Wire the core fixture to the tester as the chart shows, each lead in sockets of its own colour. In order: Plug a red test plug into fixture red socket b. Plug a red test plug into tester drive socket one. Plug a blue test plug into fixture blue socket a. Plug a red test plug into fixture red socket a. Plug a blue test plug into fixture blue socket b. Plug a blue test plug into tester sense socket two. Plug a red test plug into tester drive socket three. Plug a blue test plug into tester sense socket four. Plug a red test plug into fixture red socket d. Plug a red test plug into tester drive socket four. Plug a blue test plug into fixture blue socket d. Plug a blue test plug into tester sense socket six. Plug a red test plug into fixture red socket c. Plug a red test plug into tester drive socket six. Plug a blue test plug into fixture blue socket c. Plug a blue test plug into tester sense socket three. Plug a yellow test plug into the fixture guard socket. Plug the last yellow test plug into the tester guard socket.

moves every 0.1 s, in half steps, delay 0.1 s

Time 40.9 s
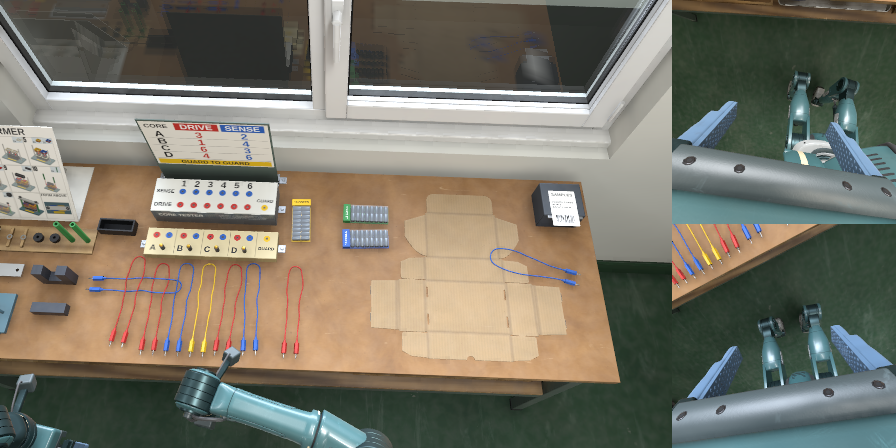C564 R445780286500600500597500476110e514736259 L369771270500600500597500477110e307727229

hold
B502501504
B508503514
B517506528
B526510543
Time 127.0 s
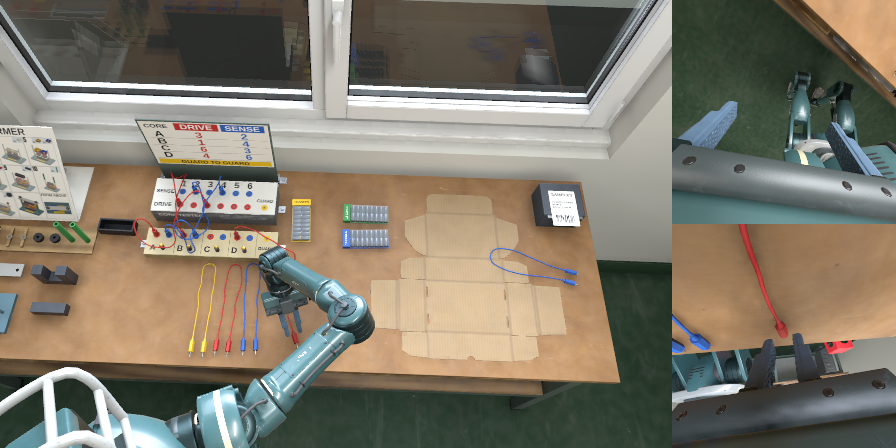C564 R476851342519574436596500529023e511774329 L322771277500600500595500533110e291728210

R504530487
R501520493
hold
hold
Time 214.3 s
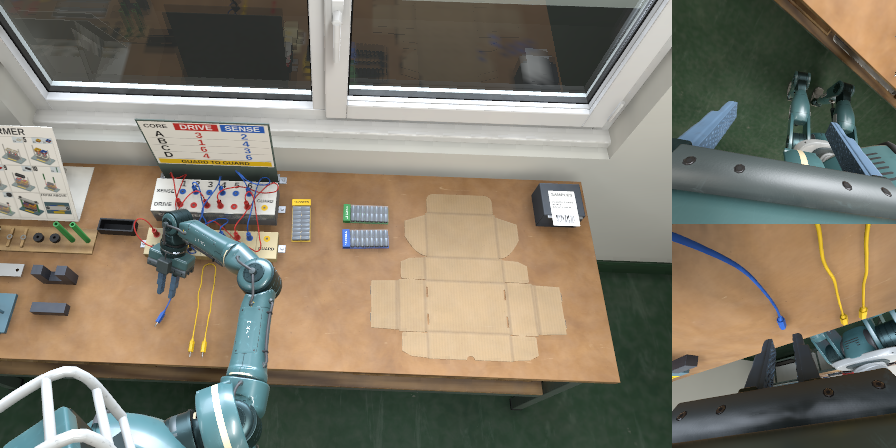C564 R390841368474575439592500461023e460782355 L321771277500600500594500533110e291728210

R500504497
R488520478499504499500
R476538455499506499500e508510497
R476544450500506500500e507512498
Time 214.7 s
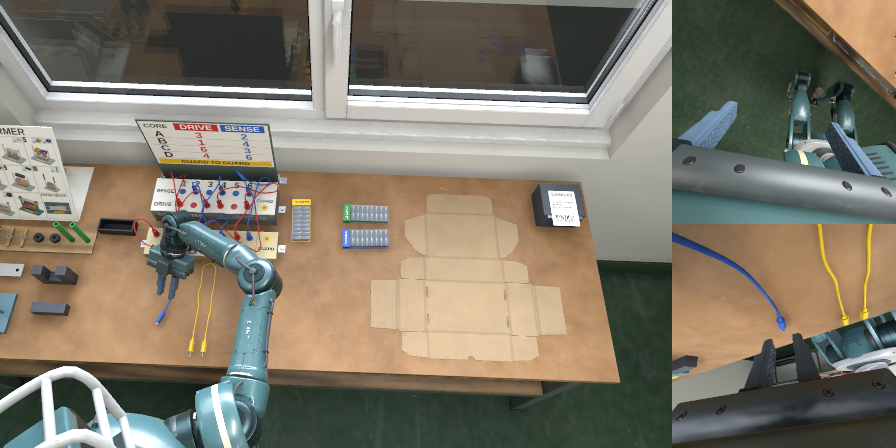C564 R389844365473574439591500459023e461783354 L321771277500600500594500533110e291728210

R478542457500504500500
R484544468
R488544478
R495526490
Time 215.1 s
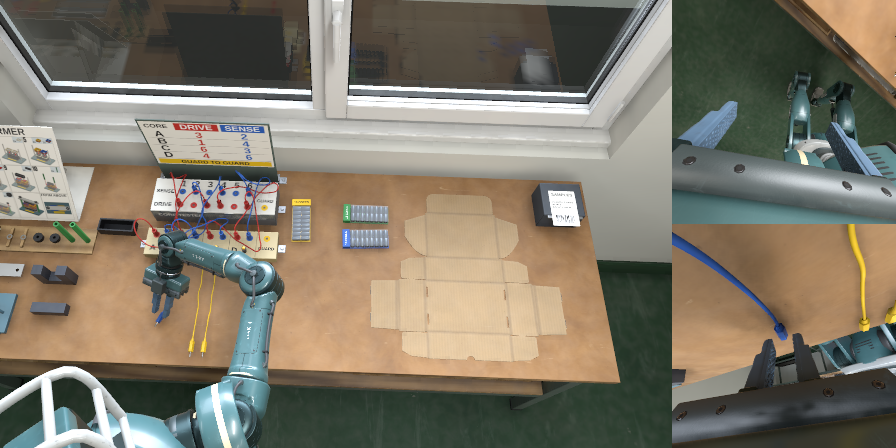C564 R384853357472574439590499457023e460787354 L321771277500600500594500533110e291728210

hold
hold
R500504500500500500477
hold
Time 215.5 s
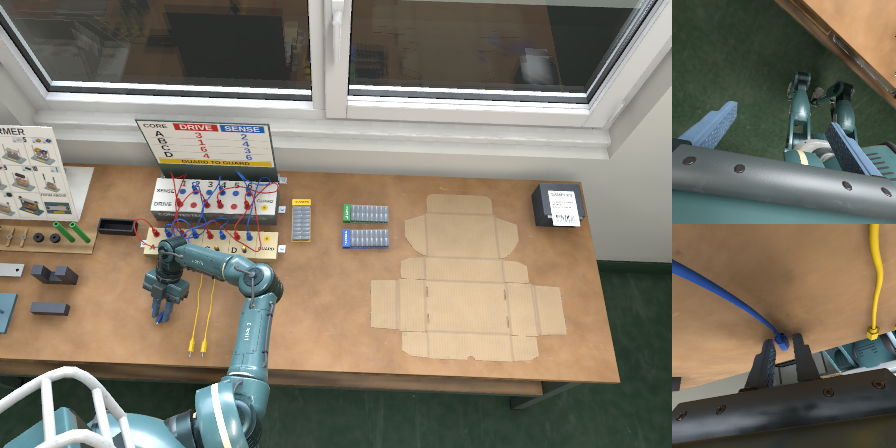C564 R384855356472574439590500457023e460788354 L321771277500600500594500533110e291728210

hold
R499504499
R499490504507500498500
R502464516520496497500
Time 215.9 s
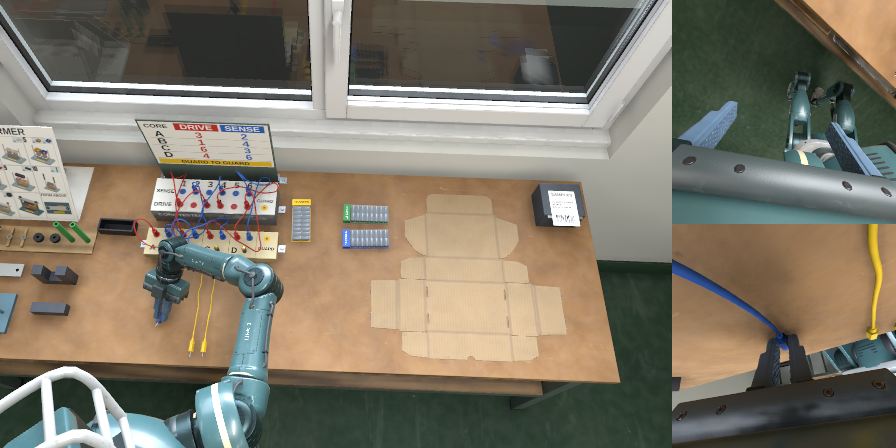C564 R384855356472574439590500457013e460788354 L321771277500600500594500533110e291728210

R508434532535494492500
R513412548545492487500
R519404567552490486500e507400498
R526404586556488484500
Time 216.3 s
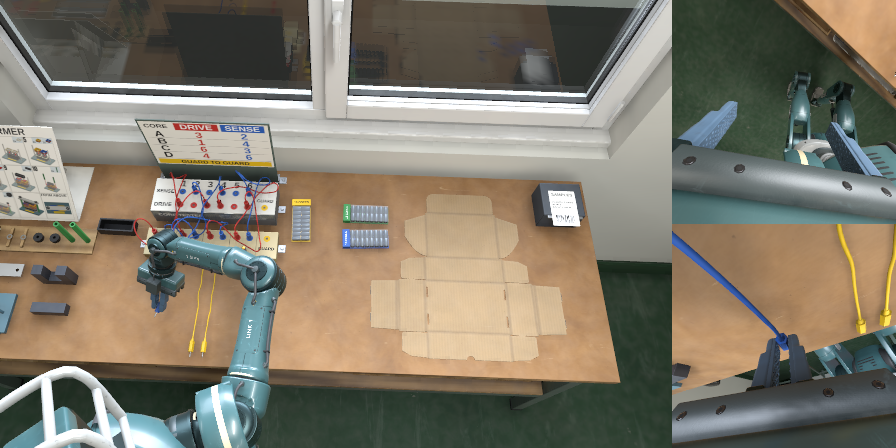C564 R385843362478587456592504461013e463776355 L321771277500600500594500533110e291728210

R534408598559488484500
R538416608559488484500
R541428616559488484500
R545438625560488483500
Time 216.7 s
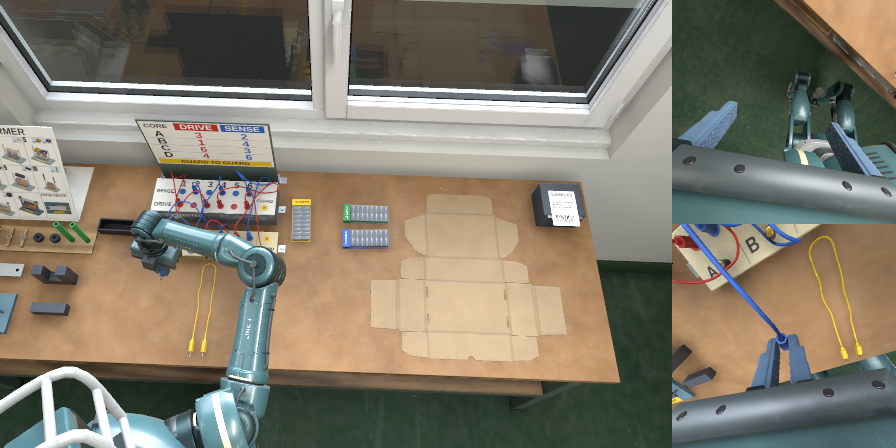C564 R393822385492600500596508473013e464755352 L321771277500600500594500533110e291728210

R545454627559488484500e503462489
R546466635560488486500e504478493
R546478637560488486500e506494497
R548488639560488486500
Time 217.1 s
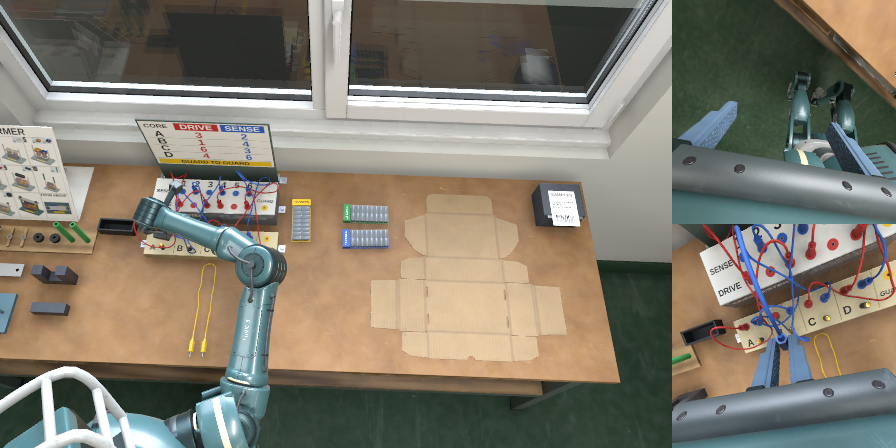C564 R403813412501591542599506485013e465751350 L321771277500600500594500533110e291728210

R543498629555490486500
R540510615546492489500
R529534591532494492500
R520562563
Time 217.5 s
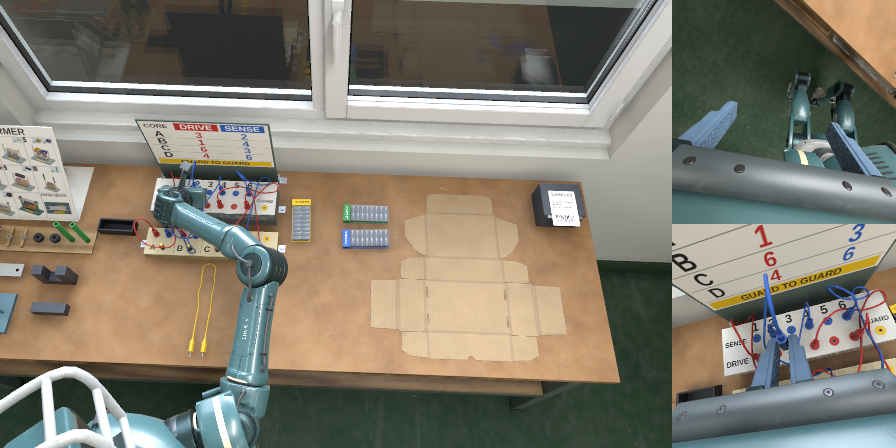C564 R411812435505572569600501492013e465754351 L321771277500600500594500533110e291728210

R510580537
R503582520
R500562508
R500530503
